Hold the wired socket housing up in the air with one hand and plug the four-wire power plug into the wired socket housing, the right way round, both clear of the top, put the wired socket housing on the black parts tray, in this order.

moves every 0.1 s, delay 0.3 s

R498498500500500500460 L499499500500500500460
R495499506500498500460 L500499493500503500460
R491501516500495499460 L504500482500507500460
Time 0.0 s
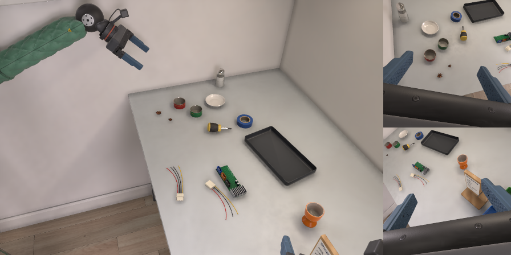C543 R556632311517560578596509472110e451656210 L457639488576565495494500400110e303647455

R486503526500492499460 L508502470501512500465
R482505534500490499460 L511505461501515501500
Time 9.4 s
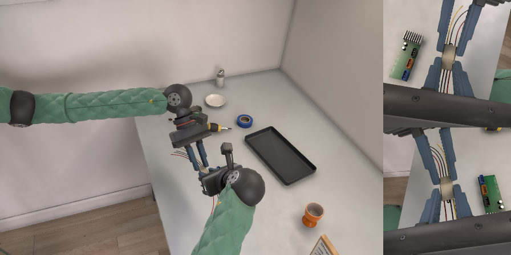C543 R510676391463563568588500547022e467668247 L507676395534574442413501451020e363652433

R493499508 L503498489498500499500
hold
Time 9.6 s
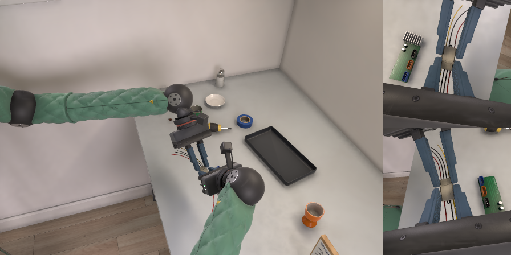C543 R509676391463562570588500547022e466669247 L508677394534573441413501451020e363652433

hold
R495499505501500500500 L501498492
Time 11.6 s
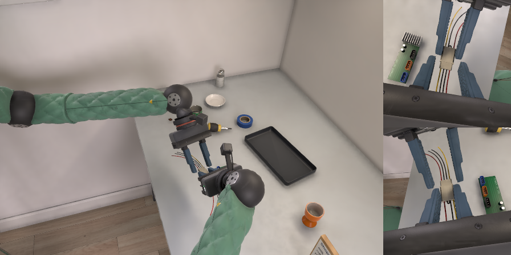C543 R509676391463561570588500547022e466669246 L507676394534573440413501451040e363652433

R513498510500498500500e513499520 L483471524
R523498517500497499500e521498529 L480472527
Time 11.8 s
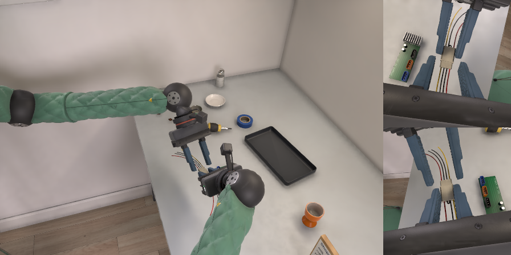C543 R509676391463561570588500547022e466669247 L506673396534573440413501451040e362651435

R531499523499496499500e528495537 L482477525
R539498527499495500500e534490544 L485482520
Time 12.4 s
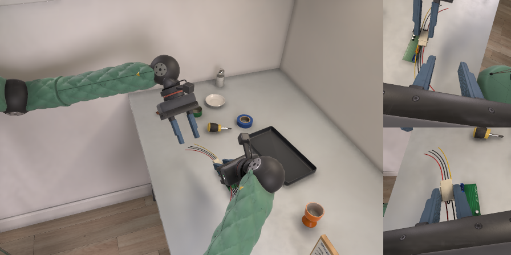C543 R525677402457562566584501554022e481665266 L497659410534573440413501451040e354648444

R541500533499495499500e530478557
R541502533500495499500e528475559
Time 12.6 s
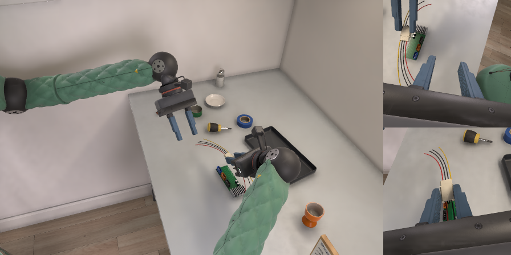C543 R535677409454562564581500558022e487662276 L496659410534573440413501451040e354648444

R541504533500495498500e527471562
R540507532499495498500e525467564
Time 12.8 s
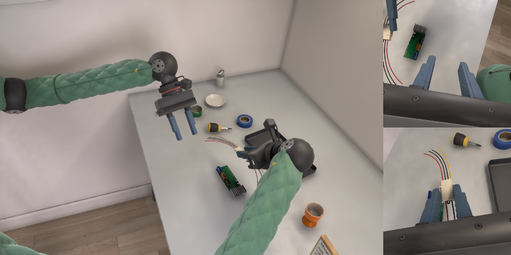C543 R543677417451562562579501561022e493658287 L496659410534573440413501451040e354648444

R538512529499495499500
R537520525499496499500
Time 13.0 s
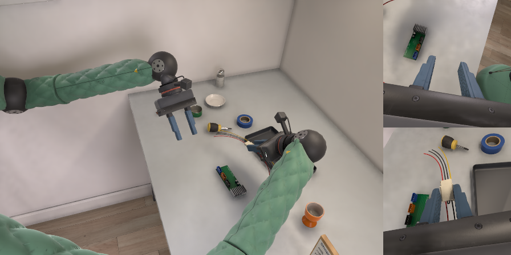C543 R553678424449562560576501565022e498652299 L496659410534573440413501451040e354648444

R531526517
R522529506
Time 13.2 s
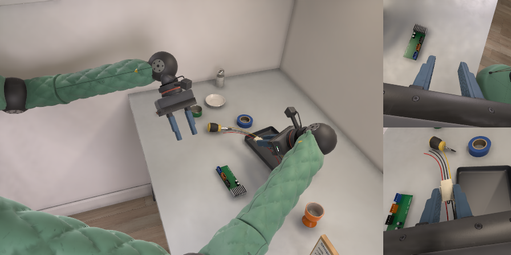C543 R561681431447563557573500568022e503645311 L496659410534573440413501451040e354648444

R512527497
R506522494500500499500
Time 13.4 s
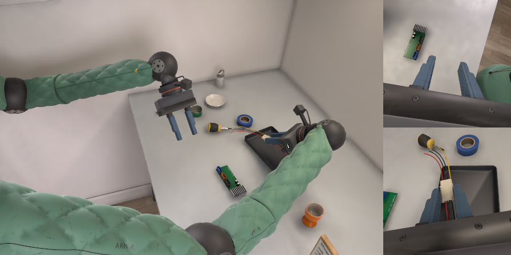C543 R569686436445562555571501570022e506637322 L496659410534573440413501451040e354648444

R503513495
R500507496
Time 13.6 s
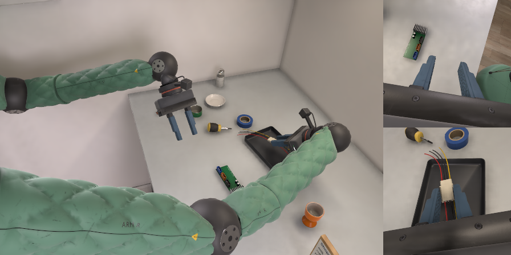C543 R574692437445563555571501570022e507635326 L496659410534573440413501451040e354648444

R499503498
hold
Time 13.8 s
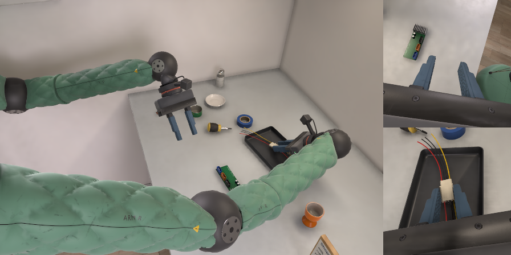C543 R575697436445563555571500570022e508633328 L496659410534573440413501451040e354648444

hold
hold
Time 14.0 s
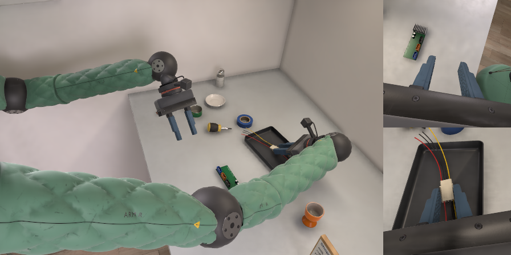C543 R575698435445563555571500570022e508633328 L496659410534573440413501451040e354648444

hold
R497498499500500499516
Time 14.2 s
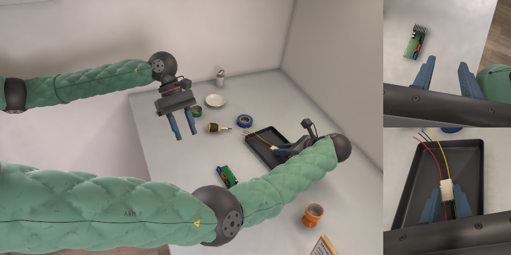C543 R575698436445563555571500570022e508632328 L496659410534573440413501451040e354648444

hold
R498498499
hold
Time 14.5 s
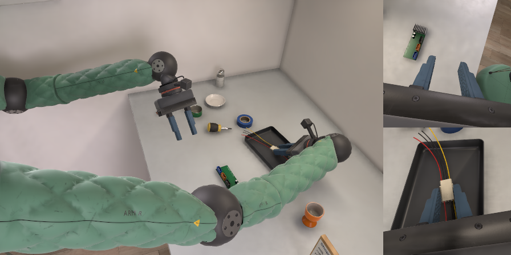C543 R575698436445563555571500570022e508633328 L496659410534573440413501451040e354648444

R498494499
R498486499498500498500
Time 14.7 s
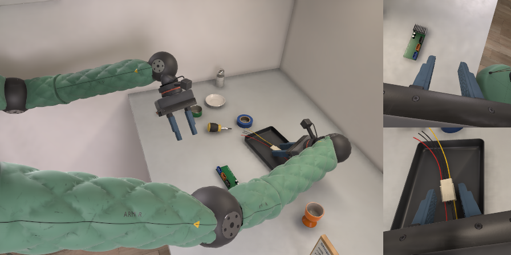C543 R575698436446563555571500570038e508633328 L496659410534573440413501451040e354648444

R500473497496501496500
R504459493493501494500e507494493
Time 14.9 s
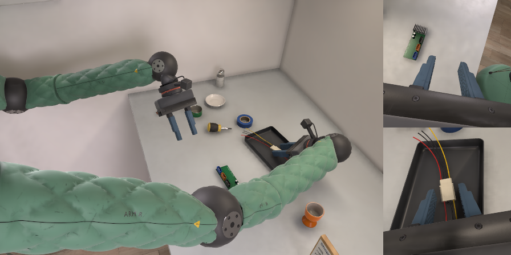C543 R575698435446563555571500570038e508633328 L496659410534573440413501451040e354648444

R508451489492500493500e511489494
R512447485492499492500e515483494
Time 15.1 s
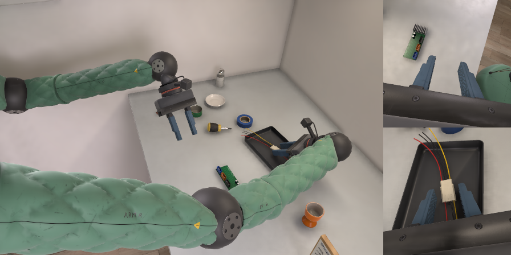C543 R576695435447565554571500570038e508634324 L496659410534573440413501451040e354648444

R513455484492500492500e515481497
R514461485493500493500
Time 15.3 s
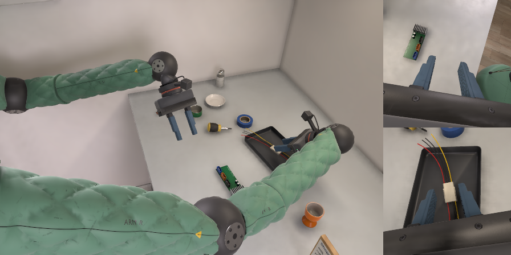C543 R577686434450571551572500570038e510634320 L496659410534573440413501451040e354648444

R509475489495500496500
R504486494
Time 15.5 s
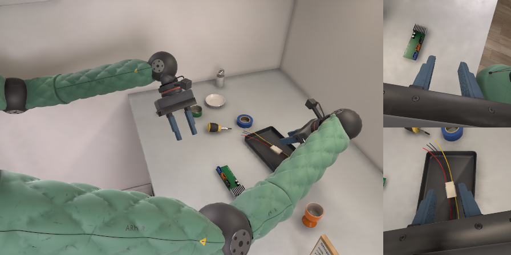C543 R580676430455576546571500570038e513631316 L496659410534573440413501451040e354648444

hold
hold
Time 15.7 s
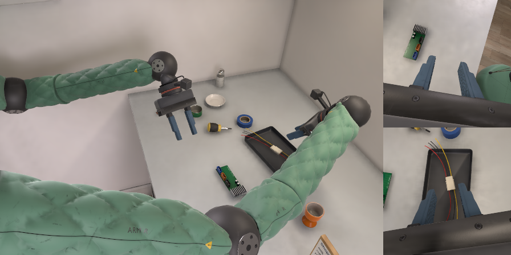C543 R583669428459581542572500570038e516628314 L496659410534573440413501451040e354648444

hold
hold
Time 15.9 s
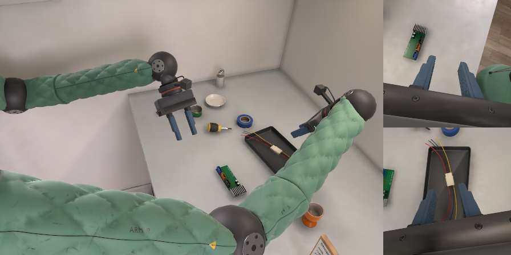C543 R584668427459581542572500570038e516628314 L496659410534573440413501451040e354648444

hold
R498497499
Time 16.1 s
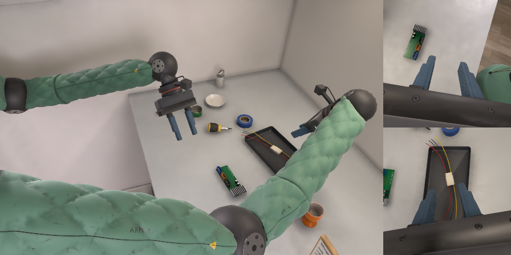C543 R584668427459581542572501570038e516628314 L496659410534573440413501451040e354648444

hold
hold
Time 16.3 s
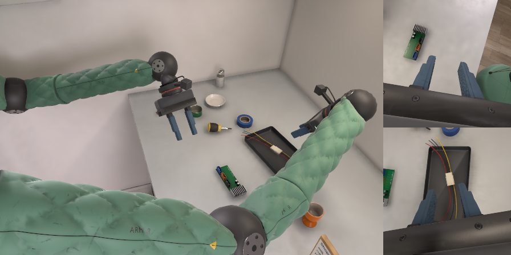C543 R584668427459581542572501570038e516628314 L496659410534573440413501451040e354648444

hold
hold
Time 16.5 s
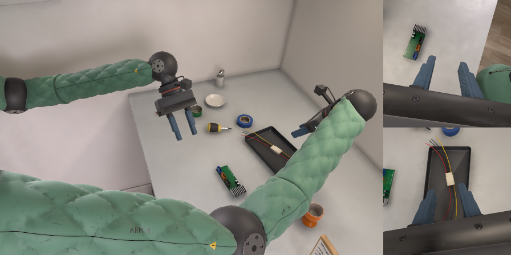C543 R584668427459581542572501570038e516628314 L496659410534573440413501451040e354648444

hold
hold
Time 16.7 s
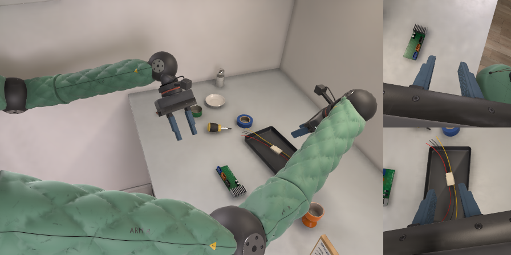C543 R584668427459581542572501570038e516628314 L496659410534573440413501451040e354648444

done
